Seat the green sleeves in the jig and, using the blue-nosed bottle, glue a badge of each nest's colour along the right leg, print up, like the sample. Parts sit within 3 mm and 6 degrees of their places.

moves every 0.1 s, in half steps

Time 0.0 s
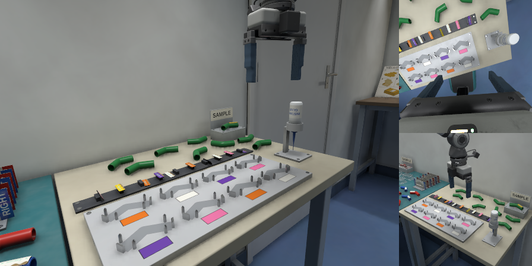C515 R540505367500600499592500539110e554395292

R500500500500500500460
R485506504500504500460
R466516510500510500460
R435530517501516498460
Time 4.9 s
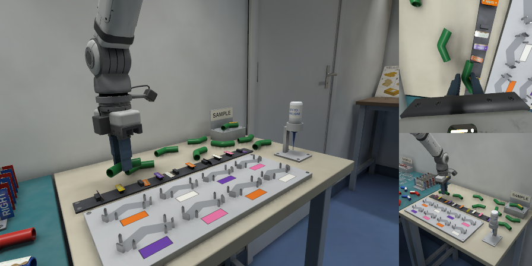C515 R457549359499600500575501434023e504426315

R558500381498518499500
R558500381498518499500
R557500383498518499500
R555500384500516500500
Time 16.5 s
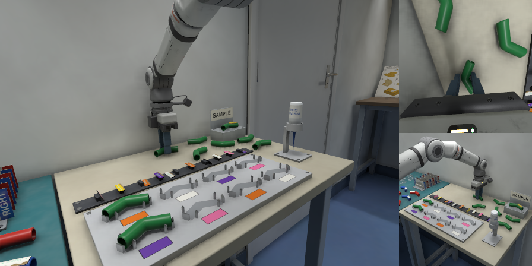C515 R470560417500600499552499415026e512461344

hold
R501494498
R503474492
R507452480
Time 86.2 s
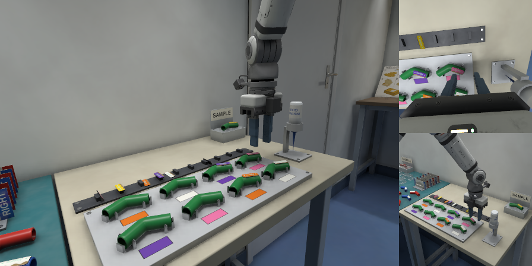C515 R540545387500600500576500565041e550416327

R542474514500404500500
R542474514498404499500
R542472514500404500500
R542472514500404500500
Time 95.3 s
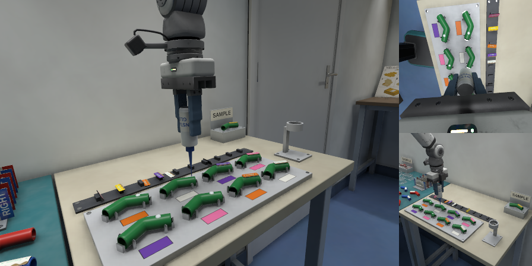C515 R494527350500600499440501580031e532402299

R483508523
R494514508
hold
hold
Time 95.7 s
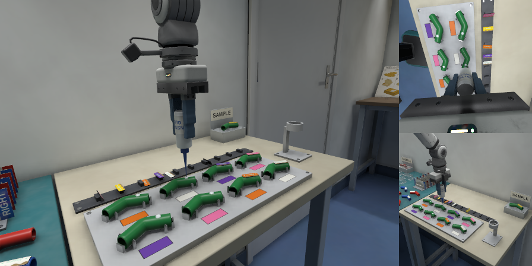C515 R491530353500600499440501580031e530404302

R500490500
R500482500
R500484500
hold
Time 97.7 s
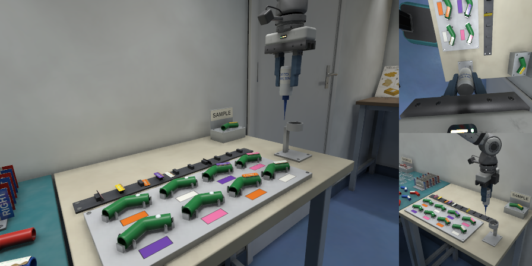C515 R559509394499600499440500580031e560405314

R555540533
R527576517
R508590506
R502582501
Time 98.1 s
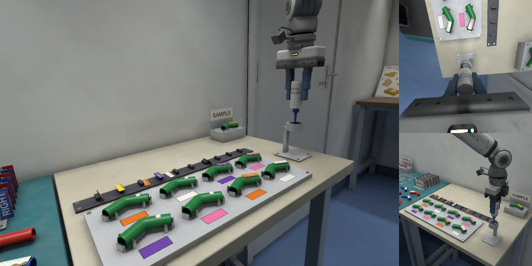C515 R566519399500600499440501580031e563411322

R500566500
R498550499
R498532499
R501516498
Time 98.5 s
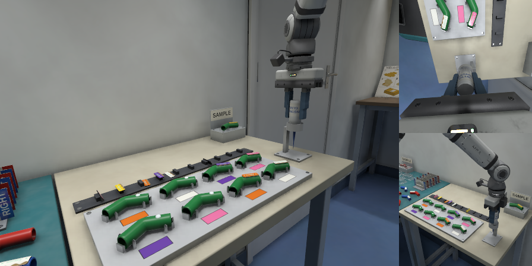C515 R566532399500600499440501580031e563415327

hold
R500500500
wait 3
R500500500500500500510
hold
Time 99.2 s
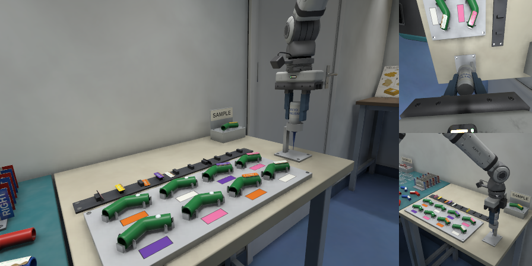C515 R566533399500600499440500580031e563415327

hold
hold
hold
hold
R486500489
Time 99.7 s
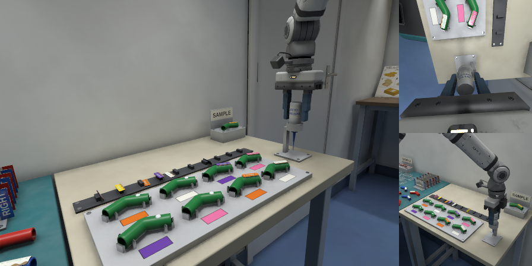C515 R566533399500600499440501580041e563415327

R461500472
R429502458
R406510456500502500500
R388518460500506500500
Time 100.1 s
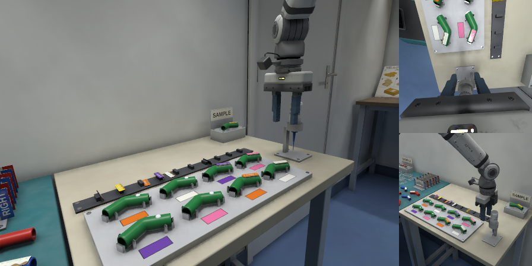C515 R554534392500600499441501581041e557412324

R377522461500506500500
R372522458500506500500
R372522455500506500500
R370522457499506502500
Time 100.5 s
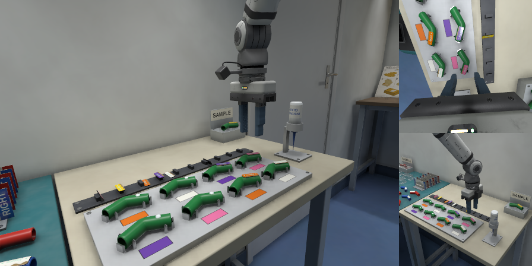C515 R529539384501600500444501583041e544412322

R370524457499506502500
R370524457499506502500
R370522457502506501500
R372522458502506501500
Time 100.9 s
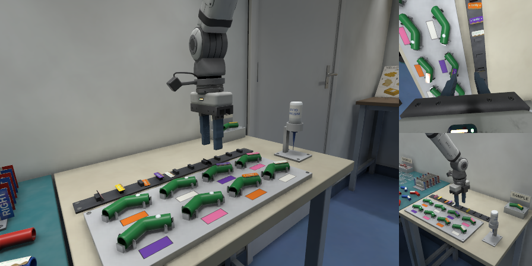C515 R503544375501600500448501585041e530415320

R372522458499506502500
R372524458499506502500
R374526459499506502500
R394532465
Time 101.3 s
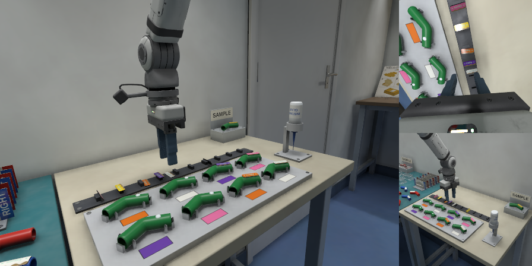C515 R477548366501600500452501588041e515420317

R428540477499504502500
R464536488
R486520495
R498504499
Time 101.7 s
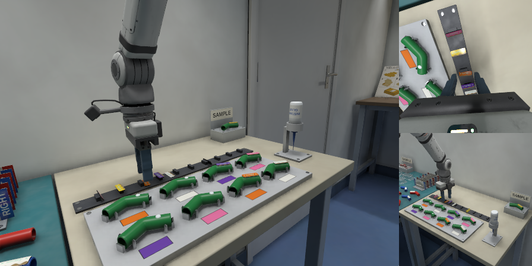C515 R467555363500600499453501588041e508426318

hold
hold
R500514500
R500526500
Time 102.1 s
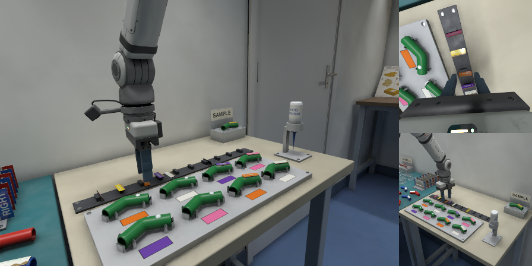C515 R467556363500600499453501588041e508426318

R502526501
R502514501
hold
R500502500
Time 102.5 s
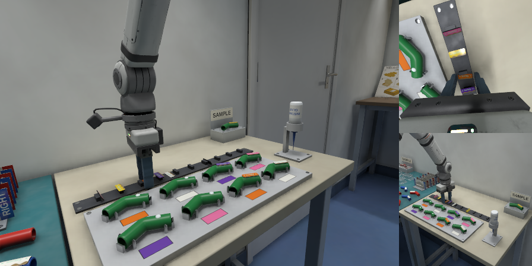C515 R467559363500600499453501588041e507429319

hold
hold
R500502500500500500491
hold
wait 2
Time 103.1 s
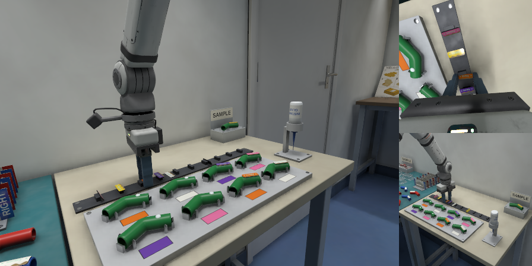C515 R467559363500600499453501588034e507429320

hold
hold
R504498495500500500500
R502494497
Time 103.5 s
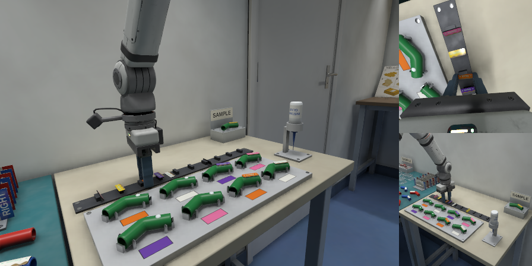C515 R467559363500600499453501588034e507428319

R500476497500506500500
R500454493500516500500
R503448480500540500500
R504462464500574500500
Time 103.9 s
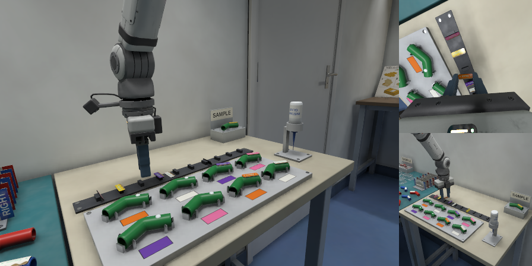C515 R468551360500600500471500596034e509423316

R506480452498598499500
R505492449498606499500
R506498448500608500500
R506500448500608500500
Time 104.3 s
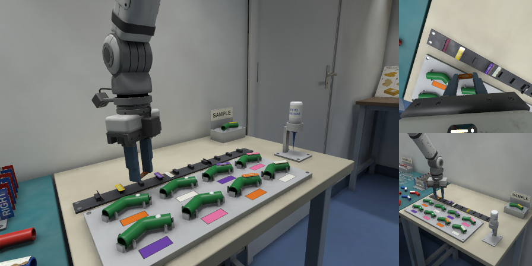C515 R469550350500600500543500590034e510418310

R505498446500608500500
R505500449498610499500
R506502452498602499500
R505504459500586500500
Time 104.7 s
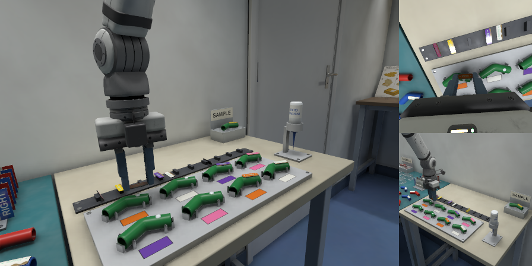C515 R470550341501600499589500546034e510415305

R504508471500560500500
R501512486499530502500
R500514497
R500510500500500500500
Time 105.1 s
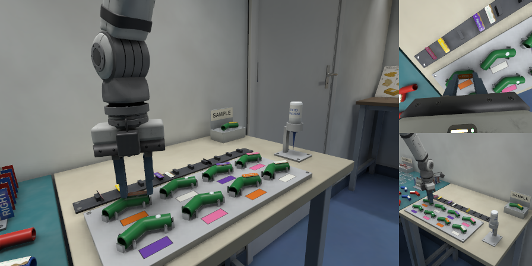C515 R470552337500600499598500520034e509415304

hold
R500502500
hold
hold
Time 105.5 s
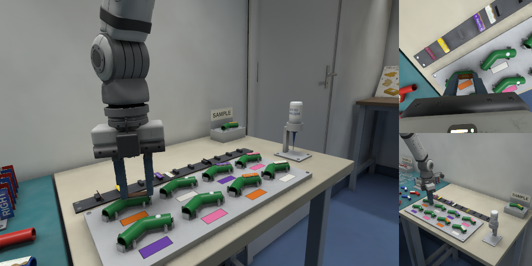C515 R470552337500600499598500520034e509415304

hold
R500500500500500500507
hold
hold
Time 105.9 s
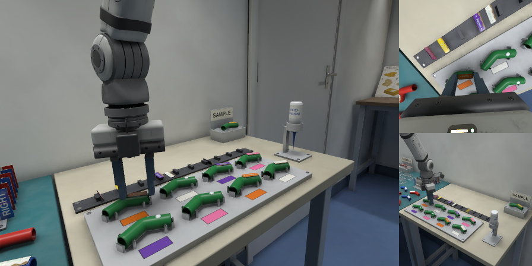C515 R470552337500600499598500520041e509416304

hold
hold
R500494500
R500490500499496502500
R492486504496478509500
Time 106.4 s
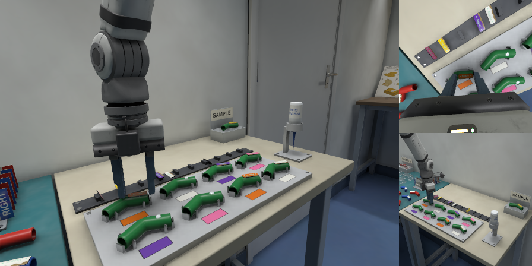C515 R470551337500600499598500521041e509415304

R484488508490456517500
R478492513488440526500
R474498515489432532500
R473498517491426536500
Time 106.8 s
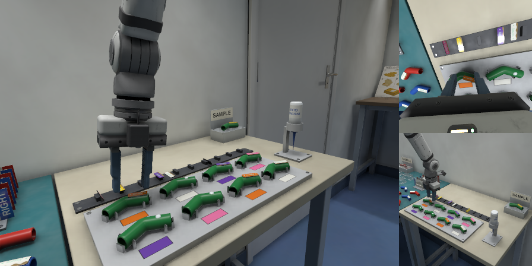C515 R466550339486598489582518554041e512416308

R471498516496424539500
R471496516500422544500
R469496515504422548500
R470496517508422553500
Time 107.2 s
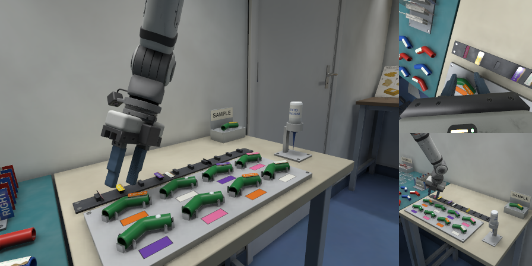C515 R460549342467591475535537586041e514420316

R469496519513422559500
R466492520519420566500
R465496521522422571500
R466502520527428575500
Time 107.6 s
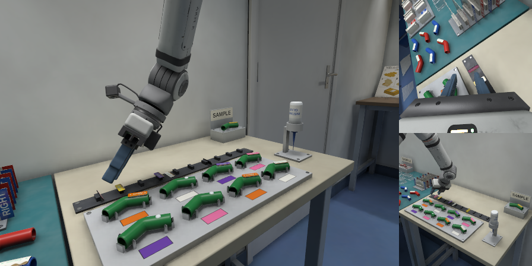C515 R453548346447575460470528591041e515428326

R474516518525444563500
R484530511518466543500
R492532504511482523500
R497520500
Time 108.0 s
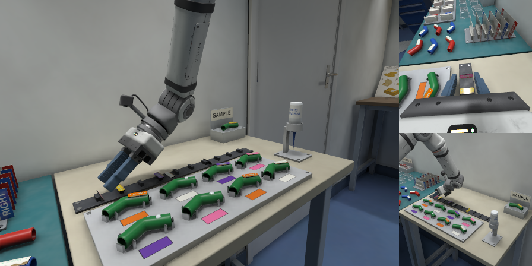C515 R449553349437561452440502580041e514439334

hold
hold
hold
R498500499494500508500
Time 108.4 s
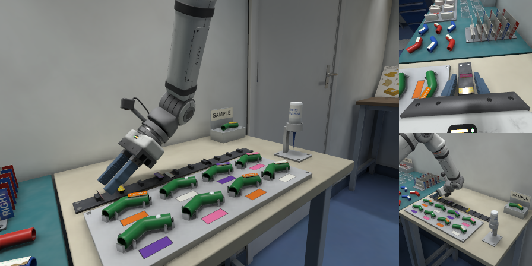C515 R449554349437561452440500580041e514440334

R498502499489500514500
R495508496491500513500
R490508493
R488508489
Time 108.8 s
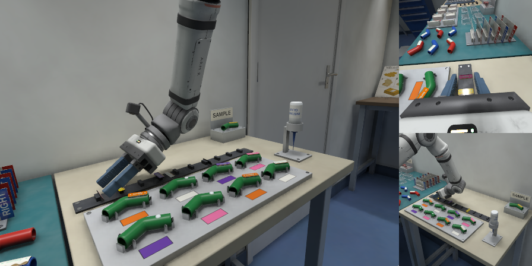C515 R448555348433553449440500580041e513444337

R489506492
R494504495
R497502498500500500492
hold
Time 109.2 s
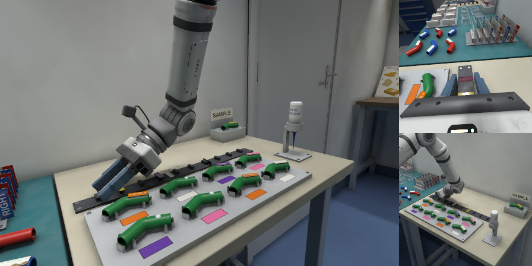C515 R447556347433553449440500580041e512445336

hold
hold
R500498500500500500497
R502496501
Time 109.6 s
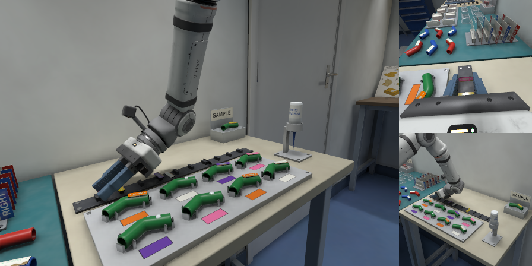C515 R447556347433553449440500580033e512445336

R503488502
R506468502498502496496
R511450498497506490509
R532446494489520472500
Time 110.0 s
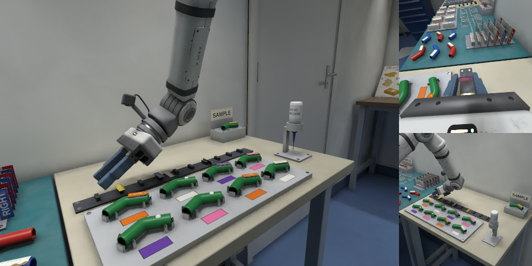C515 R448549347434556450442504582033e514440334

R556456489480536450500
R575476486474550434500
R583494484475560427500
R589506484477568426500
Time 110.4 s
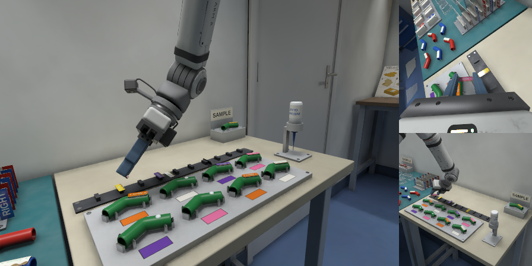C515 R463545345448576461485537592034e521424325

R591508485482574427500
R592508486487580431500
R591506488492582437500
R587504487499580444500
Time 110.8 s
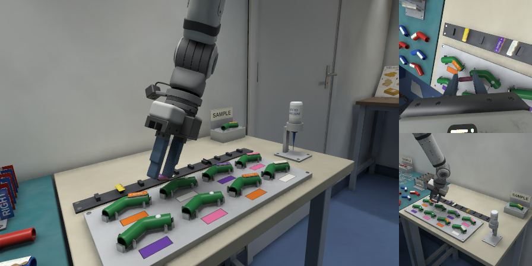C515 R482546342470593478552536578034e525413315

R581504488502578450500
R574504487506574458500
R568504488510570463500
R564506490511564468500
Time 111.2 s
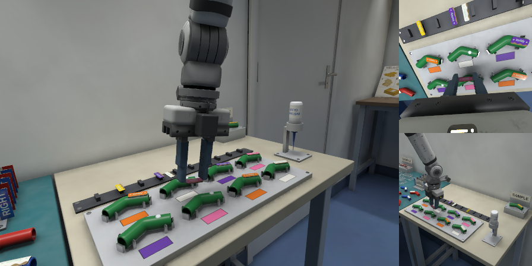C515 R497547339490599493590512542034e528407307

R550514492511552476500
R536522494509538482500
R520524497506522489500
R508518499
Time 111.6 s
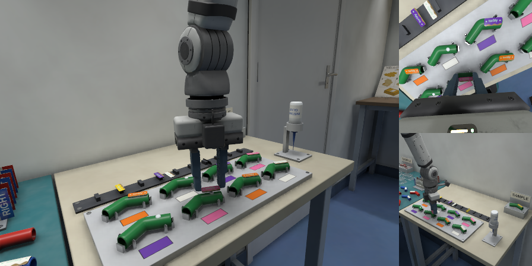C515 R503551339500600500598500521034e527407307

R502512501
R500508500
hold
hold
R500500500
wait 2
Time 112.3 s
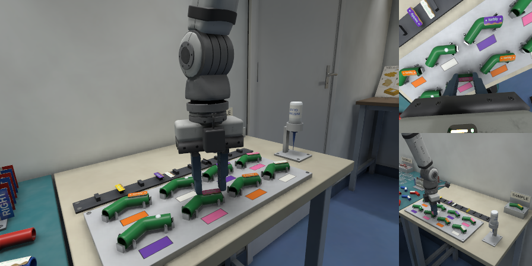C515 R503552339500600500598500520034e526408308

hold
R500500500500500500510
R500500500500500500507
hold
hold
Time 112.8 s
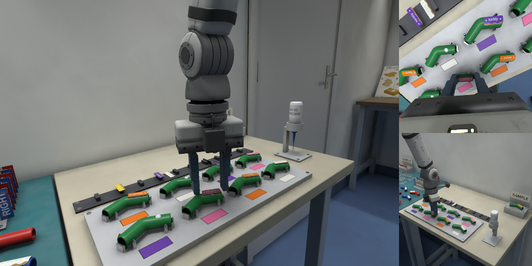C515 R503552339500600499598500520041e526408308

R500496500
R500492500
R496490505500492500500
R488490516500472500500
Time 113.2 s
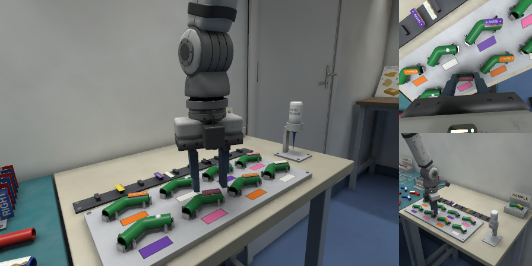C515 R503551339500600500597500524041e526408307

R477492531500446500500
R468496543500424500500
R464498553500410500500
R460500558500402500500
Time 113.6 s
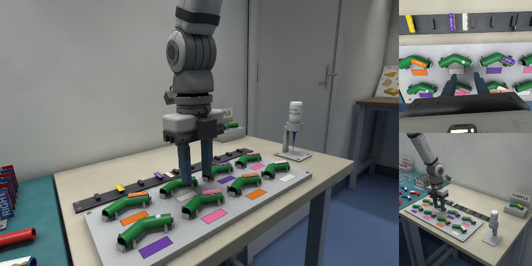C515 R497550347500600499576500564041e524410310

R460500558500400500500
R460500558500402500500
R460498558500402500500
R461500556500402500500
